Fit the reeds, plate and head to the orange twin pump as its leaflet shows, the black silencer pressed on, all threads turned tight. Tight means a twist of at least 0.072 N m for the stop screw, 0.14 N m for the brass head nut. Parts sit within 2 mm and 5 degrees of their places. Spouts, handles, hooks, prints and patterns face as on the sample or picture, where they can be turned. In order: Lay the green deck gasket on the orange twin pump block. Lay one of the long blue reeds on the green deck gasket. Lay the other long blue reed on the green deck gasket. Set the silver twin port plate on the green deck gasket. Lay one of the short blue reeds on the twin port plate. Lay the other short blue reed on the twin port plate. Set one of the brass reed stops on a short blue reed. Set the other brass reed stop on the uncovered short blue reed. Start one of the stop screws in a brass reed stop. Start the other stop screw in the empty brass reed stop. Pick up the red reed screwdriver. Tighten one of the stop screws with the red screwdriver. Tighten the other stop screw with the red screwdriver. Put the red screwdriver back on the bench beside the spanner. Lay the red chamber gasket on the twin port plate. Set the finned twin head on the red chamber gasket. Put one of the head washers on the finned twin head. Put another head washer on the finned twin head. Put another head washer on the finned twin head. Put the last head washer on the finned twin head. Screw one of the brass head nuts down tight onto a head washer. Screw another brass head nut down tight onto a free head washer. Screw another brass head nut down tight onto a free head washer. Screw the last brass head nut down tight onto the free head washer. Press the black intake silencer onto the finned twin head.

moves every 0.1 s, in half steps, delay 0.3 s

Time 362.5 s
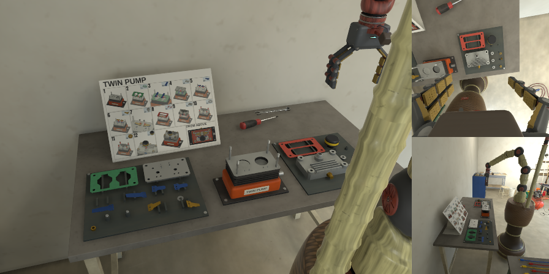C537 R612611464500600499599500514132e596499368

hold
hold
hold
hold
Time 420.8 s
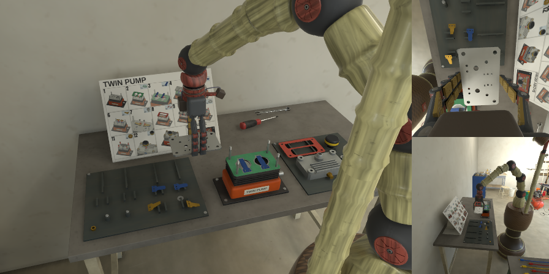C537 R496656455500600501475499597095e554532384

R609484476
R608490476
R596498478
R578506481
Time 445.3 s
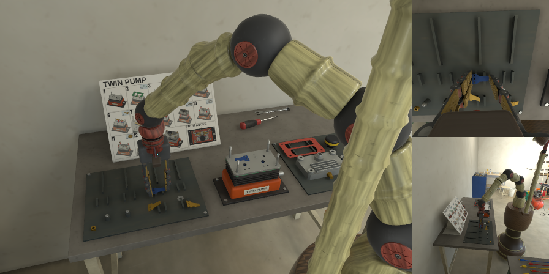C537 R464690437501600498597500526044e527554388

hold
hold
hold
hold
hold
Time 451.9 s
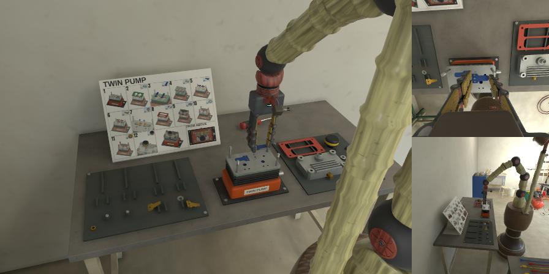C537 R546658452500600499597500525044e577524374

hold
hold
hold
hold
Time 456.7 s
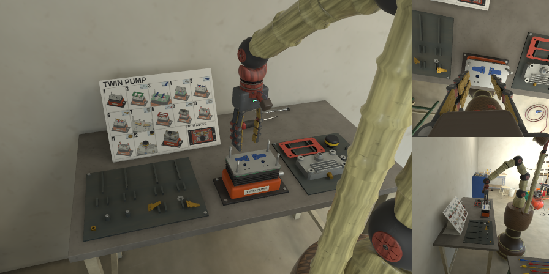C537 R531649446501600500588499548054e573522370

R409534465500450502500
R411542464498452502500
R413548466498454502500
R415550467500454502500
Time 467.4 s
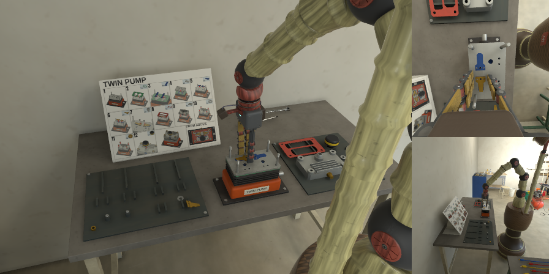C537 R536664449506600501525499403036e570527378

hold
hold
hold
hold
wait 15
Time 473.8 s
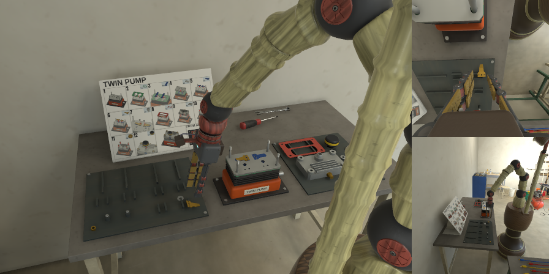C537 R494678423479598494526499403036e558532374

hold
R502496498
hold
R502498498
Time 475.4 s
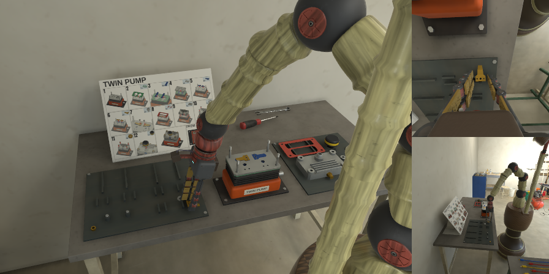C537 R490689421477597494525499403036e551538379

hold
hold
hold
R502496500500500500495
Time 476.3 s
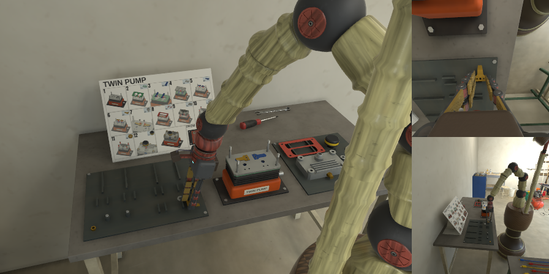C537 R490689421477597493525499403026e551538379

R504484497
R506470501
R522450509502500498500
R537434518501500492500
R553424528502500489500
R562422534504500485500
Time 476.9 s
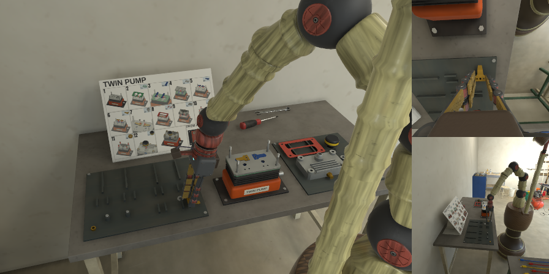C537 R491685422477597494524499403026e553537378

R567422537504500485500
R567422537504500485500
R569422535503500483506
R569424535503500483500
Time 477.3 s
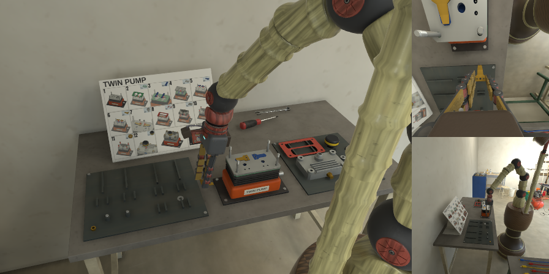C537 R501671427483599496524500403027e561529373

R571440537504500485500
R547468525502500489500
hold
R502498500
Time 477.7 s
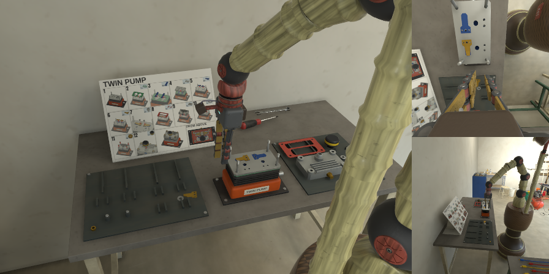C537 R517653436495600498524500403022e569523368

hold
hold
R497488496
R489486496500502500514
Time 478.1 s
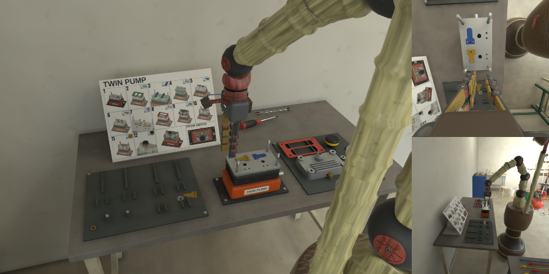C537 R521652438498600499524499403023e571522368

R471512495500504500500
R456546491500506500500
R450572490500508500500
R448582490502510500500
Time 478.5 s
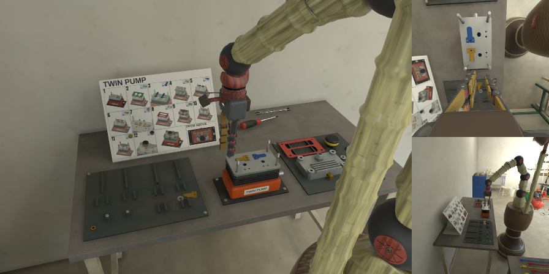C537 R519650438498600499523499403023e571522367

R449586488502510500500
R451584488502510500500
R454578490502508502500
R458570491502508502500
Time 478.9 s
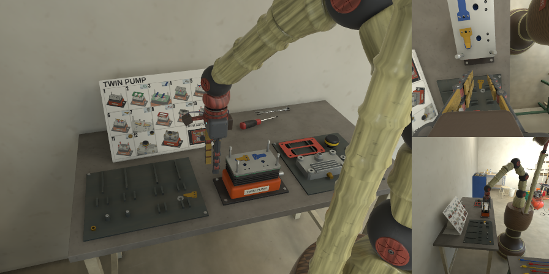C537 R507667436500600499517499401037e561528374

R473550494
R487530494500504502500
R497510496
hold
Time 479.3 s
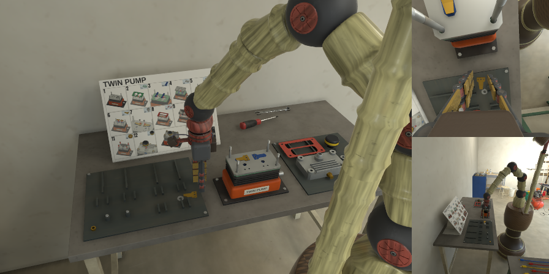C537 R497684434501600500511500401037e549537381

R502498500
R502498500
hold
hold
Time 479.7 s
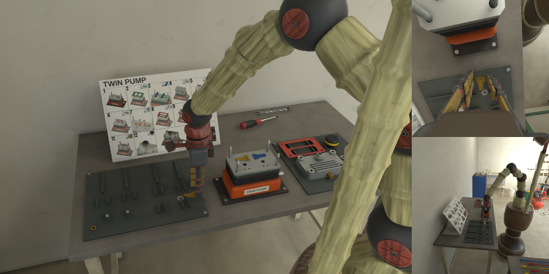C537 R496686434500600500510500400037e546540383

R502502498
R502508500
R502514500
R502514500
R502514498
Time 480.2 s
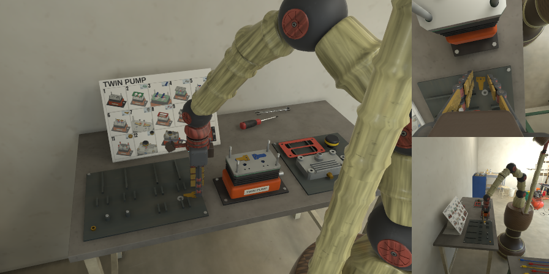C537 R496687434500600500510500400037e546540383

R502510498
hold
hold
R504500497500498500486
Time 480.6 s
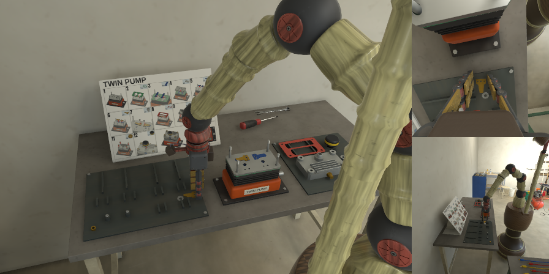C537 R496690434500600500510500400037e545542385

hold
hold
hold
R502500500
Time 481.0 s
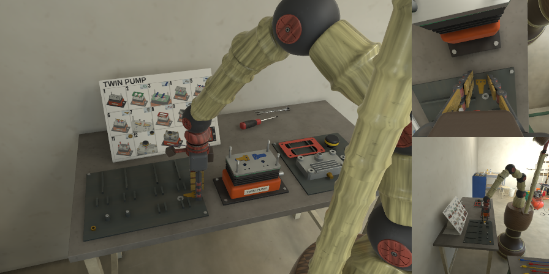C537 R496691434500600500510500401037e544542385

hold
hold
R502498500502500500495
hold
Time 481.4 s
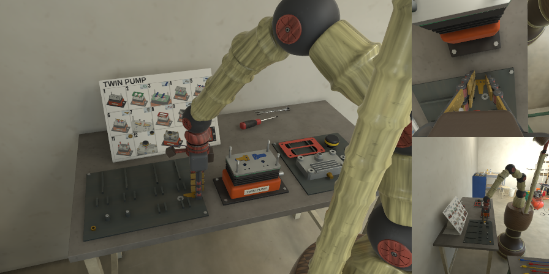C537 R496691434500600500511500401027e544542385

hold
hold
hold
hold
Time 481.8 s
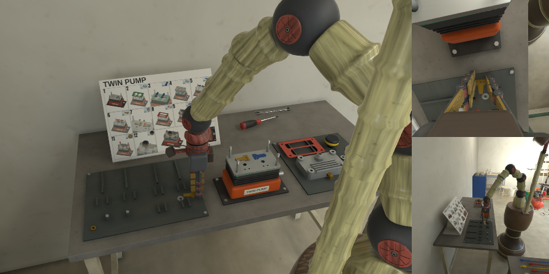C537 R496691434500600500511500401027e544542385

R504486499
R506472499500498500500
R511458502500478500500
R517452503500454500500
R523452504500440500500
R525456506500434500500
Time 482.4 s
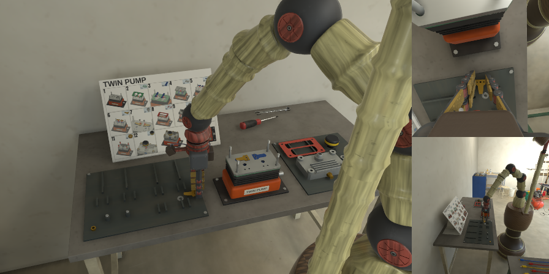C537 R496689434500600500511500401026e546541384

R526458508498434498500
R526456508500434498500
R526456508500432500500
R526454508500432500500
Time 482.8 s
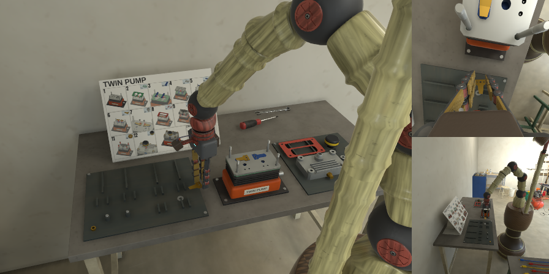C537 R500680436500600500550501413026e551536381

R528456508500434498500
R527456506500434498500
R525456506500432500500
R526456508500432500500
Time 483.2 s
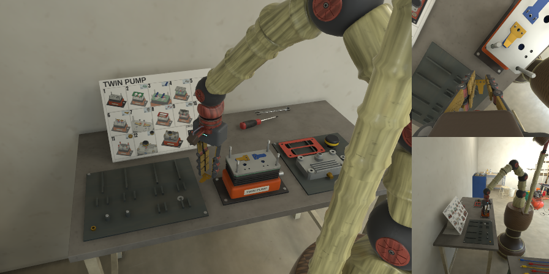C537 R506671438499600500586500448026e557531378

R528458510500434500500
R530460509500434500500
R530458509500432500500
R530460507500432498500
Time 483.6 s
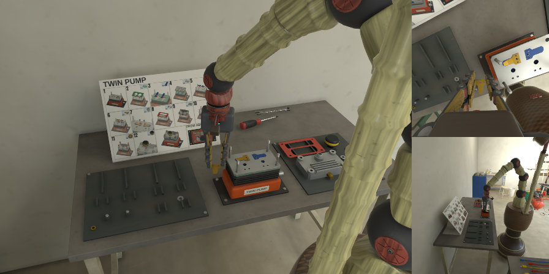C537 R511662440500600500600500496026e562527375

R532462509500434498500
R534468511500434500500
R538484512500432500500
R543500513500432500500
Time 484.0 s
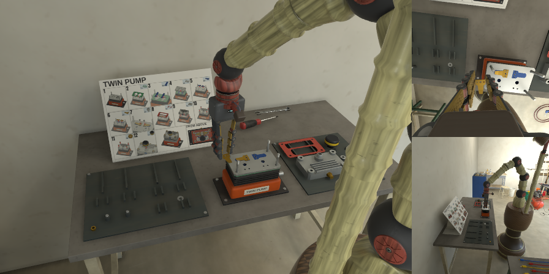C537 R517654442500600499589501545026e567524372

R543510513500434500500
R543516513502434500500
R543520513502432500500
R542520511500432500500
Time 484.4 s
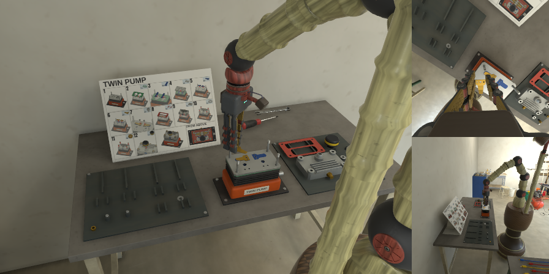C537 R525651445500600498556502583026e571523371

R543518513500434500500
R538518512500436500500
R528520508502456500500
R516520501502476500500
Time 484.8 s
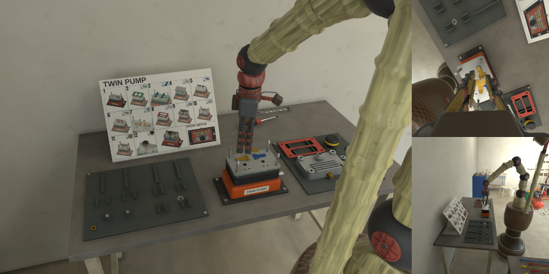C537 R533655447500600498515502599026e573524373

R508510499
hold
R502496500
hold
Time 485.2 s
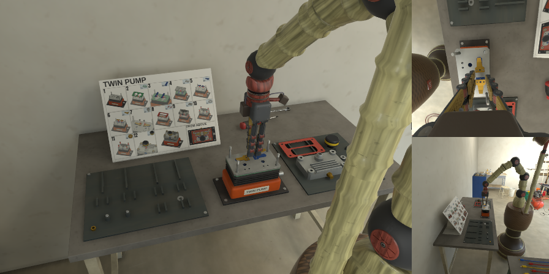C537 R540660450500600498475502597026e574525376

hold
R502500498
R502504498
R504506497
R504506499
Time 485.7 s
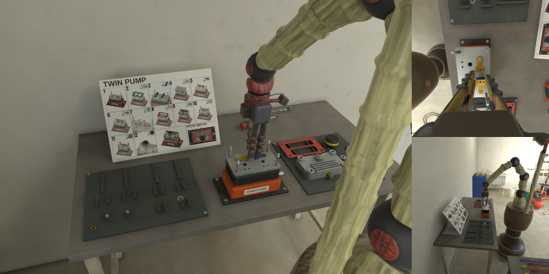C537 R540661450500600499475501597026e574525376

R502506500
R502506498
R502504498
R502504498
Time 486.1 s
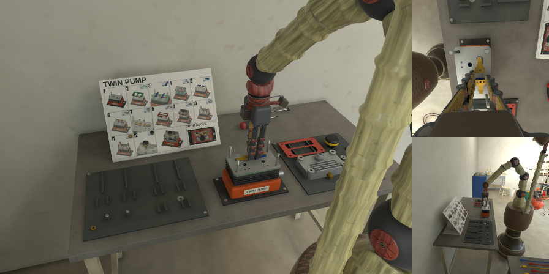C537 R540663450500600498475501597026e574526377

hold
hold
hold
R504496497500500500510
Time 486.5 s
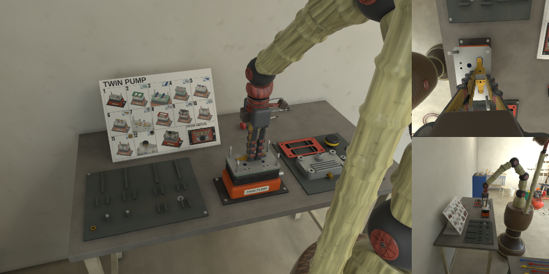C537 R540664450500600498475502597026e573526378

hold
hold
hold
hold
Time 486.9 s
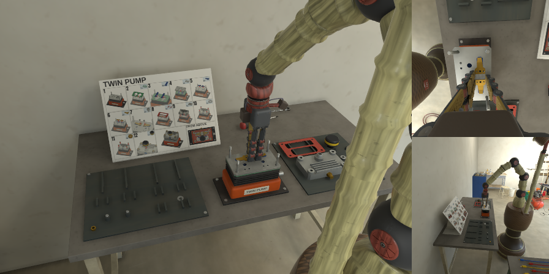C537 R540664450500600498475502597026e573526378

hold
hold
hold
hold
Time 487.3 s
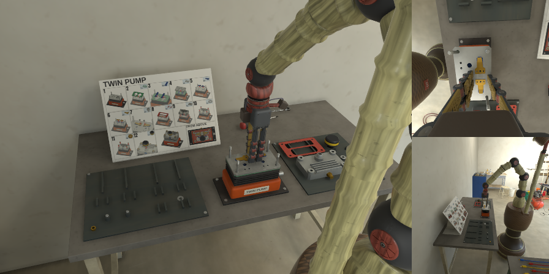C537 R540664450500600498475502597037e573526378

hold
R502482498
R497466496500502500500
R480446491500510500500
R459436483500518500480
R433442473500528500500
R413458466500538500500
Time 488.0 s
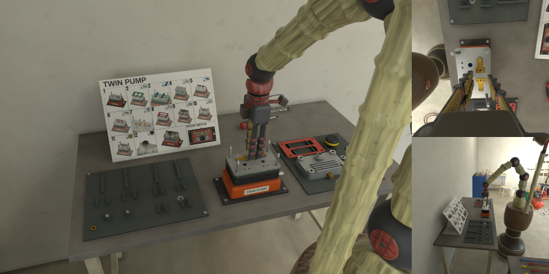C537 R539661450500600498475502597037e574525376

R405484463500540500500
R401506464498540502500
R403522464498540502500
R405530463498540502500
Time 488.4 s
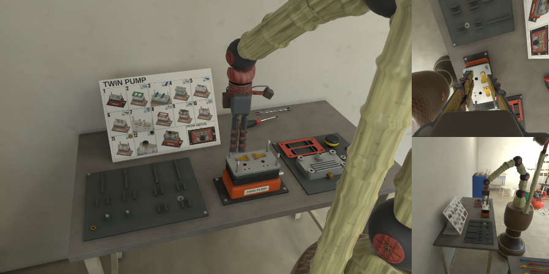C537 R523649444501600499499501600034e571523370

R406536461500540502500
R404536461500540502500
R404536461500540502500
R404534461501540504500
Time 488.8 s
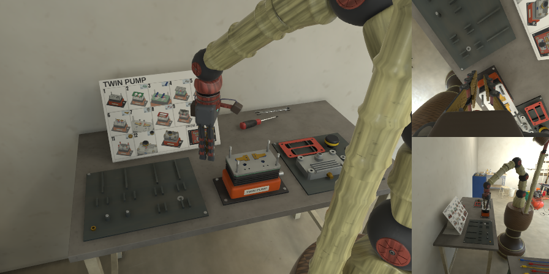C537 R501655436501600499529501596017e561526372

R406534461501540504500
R407534463498540502500
R405536463498540502500
R405536463500540502500
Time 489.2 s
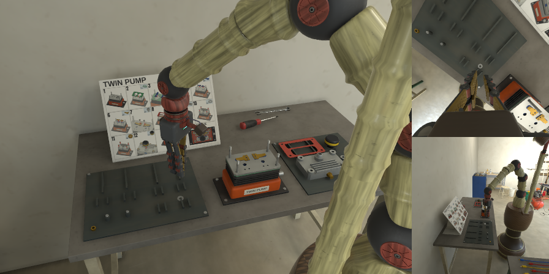C537 R480663428501600499556500583017e548532374

R405536463500540502500
R407536463500540502500
R419538467500536502500
R437538474501528504500
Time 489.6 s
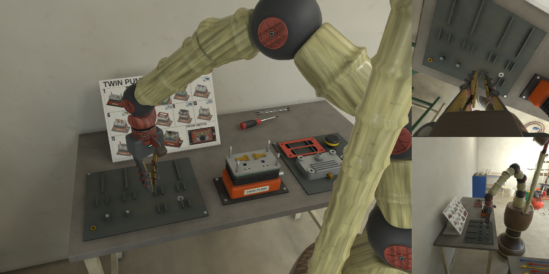C537 R462670422501600499576500565017e534540374

R465534486501516504500
R489528494
R500514500
R502502500
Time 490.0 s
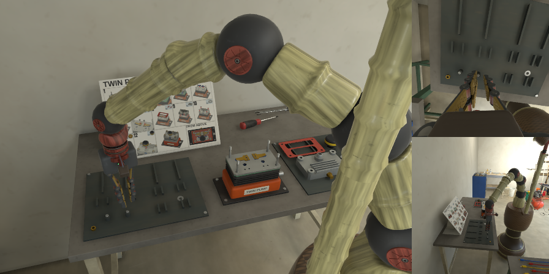C537 R444678415501600500590499544017e521550374

hold
hold
R504504499
R504510499
